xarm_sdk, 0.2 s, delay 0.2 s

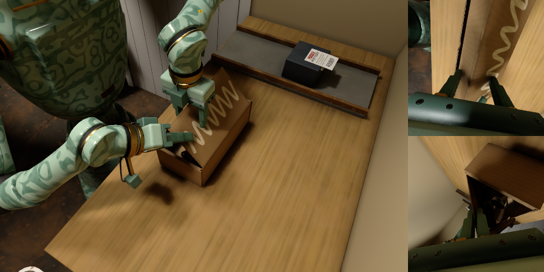R 529 -92 140, 45 75 -48, -69 -4 -72, 6. L 509 -38 147, 4 0 -100, 100 0 4, 59. Base. Camera 766 -397 669, -31 50 -81, 85 52 0
right.set_servo_cartesian([529.4, -92.5, 140.4, -124.0, 30.1, -49.8])
right.set_gripper_position(49)
left.set_servo_cartesian([508.8, -38.0, 147.5, 177.4, 0.2, 90.2])
left.set_gripper_position(454)
base.move(0.0, 0.0, 0.0)

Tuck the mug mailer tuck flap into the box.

right.set_servo_cartesian([527.3, -91.9, 142.9, -123.3, 30.5, -49.0])
right.set_gripper_position(203)
left.set_servo_cartesian([512.1, -37.9, 141.4, 177.1, 0.2, 89.5])
left.set_gripper_position(443)
